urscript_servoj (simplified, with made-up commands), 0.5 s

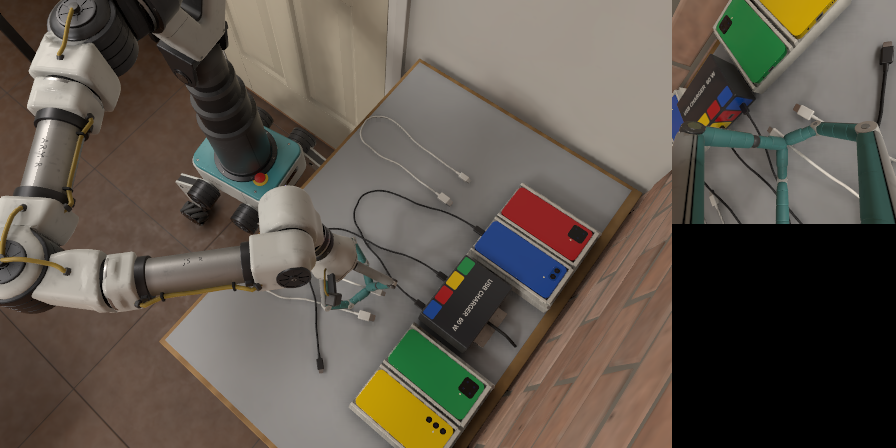R joints 96 68 -94 108 -107 62 34, 613 -278 20, 46 8 -88, -87 -15 -47, 0, tips 0 -3 164, 8 2 167, -8 2 167. Torso joints 264. Camera 718 -478 955, -24 28 -93, 85 52 -6
servoj([1.6695, 1.1943, -1.6381, 1.8888, -1.8750, 1.0769, 0.5968])
rq_move(255)
set_thumb([0.000, -0.003, 0.164])
set_index([0.008, 0.002, 0.167])
set_middle([-0.008, 0.002, 0.167])
set_torso([0.264])

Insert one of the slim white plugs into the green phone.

servoj([1.6973, 1.1493, -1.6593, 1.7853, -1.9526, 1.1358, 0.8377])
set_thumb([0.000, 0.002, 0.162])
set_index([-0.003, -0.002, 0.161])
set_middle([0.003, -0.002, 0.161])
